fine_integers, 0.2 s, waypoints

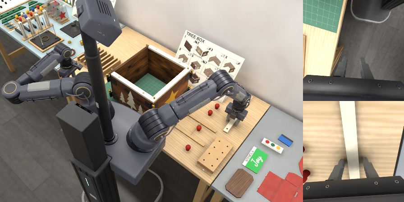R 524 -447 15, 0 0 -100, -7 -100 0, 46. L 152 425 163, 0 0 -100, -100 -8 0, 30. Base. Camera -523 -569 1313, 54 35 -77, 56 -83 1
52355,-44699,1467,-31397,1090,22,4586,15248,42522,16347,23076,-21299,5,2968,0,0,0

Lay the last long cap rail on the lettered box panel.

52360,-44762,1478,-31345,1090,-69,586,15230,42530,16347,23078,-21301,18,2968,5,3,5
